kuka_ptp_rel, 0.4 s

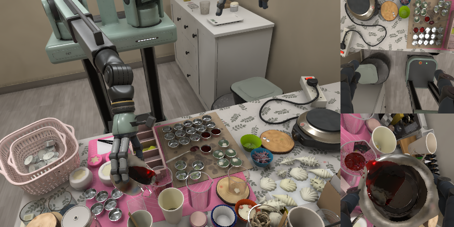R joints -16 85 238 -19 -50 47, 831 -9 154, 62 -8 -78, 71 -37 60, 103, tips 0 -60 145, 12 62 147, -12 58 147. L joints 28 115 170 0 -115 62, 520 424 417, 0 0 -100, 0 -100 0, 126, tips 0 75 145, 12 -74 147, -12 -74 147. Torso joints 648. Camera 1255 39 638, -78 13 -61, 23 97 -9

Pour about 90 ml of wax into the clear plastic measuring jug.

R: PTP_REL {A1 -1.04, A2 -0.16, A3 0.6, A4 -3.84, A5 -0.64, A6 1.49}
R: GRIP(88.0)
